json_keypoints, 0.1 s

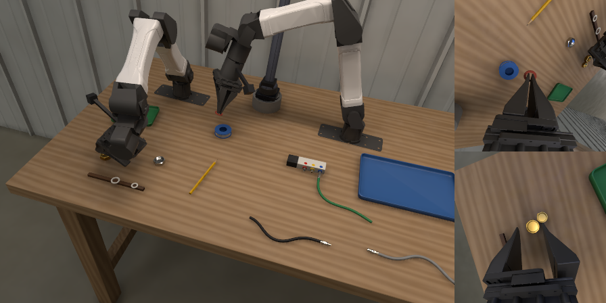R 447 -349 855, -5 -53 -85, -100 6 3, 44. L 238 -79 914, 32 -25 -91, 47 -80 38, 4. Camera 1046 244 1541, -69 -26 -67, -37 93 3
{"right": {"points": [453.2, -285.1, 956.5, 478.7, -350.5, 854.1, 414.9, -346.9, 855.9]}, "left": {"points": [199.0, -49.0, 1023.2, 243.2, -88.8, 918.3, 231.8, -69.5, 909.0]}}

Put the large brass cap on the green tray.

{"right": {"points": [452.6, -284.4, 954.5, 478.1, -349.9, 852.1, 414.2, -346.4, 854.0]}, "left": {"points": [199.3, -49.1, 1023.3, 243.9, -89.6, 918.7, 231.6, -68.8, 908.7]}}
